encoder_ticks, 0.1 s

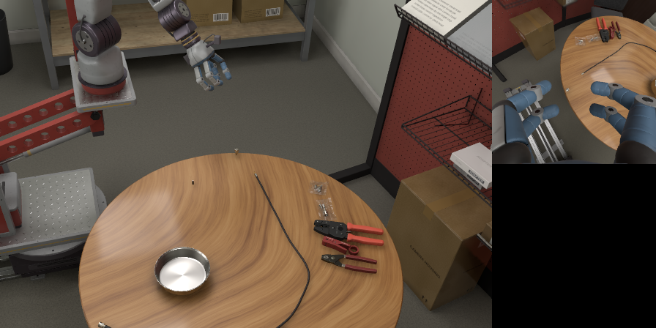R joints 47 2 137 77 2 -3, 640 -361 270, 46 -46 -76, -54 -82 17, 56, tips 18 -41 143, 18 31 132, -18 31 132, -18 -31 132. Torso joints 366. Camera 230 -1805 1256, 25 71 -66, 95 -30 5
2586,2075,3602,2919,2066,2010,56,18,-41,143,18,31,132,-18,31,132,-18,-31,132,366

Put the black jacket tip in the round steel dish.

2601,2115,3613,2750,2008,2204,45,18,-31,131,18,29,131,-18,29,131,-18,-29,131,366
